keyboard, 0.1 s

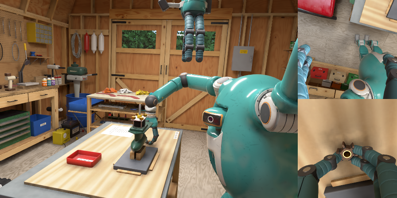R 23 454 1187, -1 100 -1, 90 0 -44, 13, tips 0 -16 145, 12 15 147, -12 13 146. L 98 -18 542, 0 100 0, 4 0 100, 126, tips 0 75 145, 12 -74 147, -12 -74 147. Base. Camera 485, 1 17 99, 100 -5 0

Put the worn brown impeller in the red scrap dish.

R> r8 x13
